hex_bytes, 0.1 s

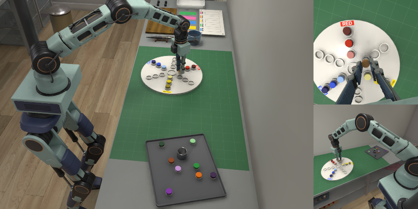R 136 975 1300, 5 100 3, 47 0 -88, 24. Base. Camera 1867, 0 69 72, 100 0 0

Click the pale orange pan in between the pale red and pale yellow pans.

7F780084A800800800E4C800800800
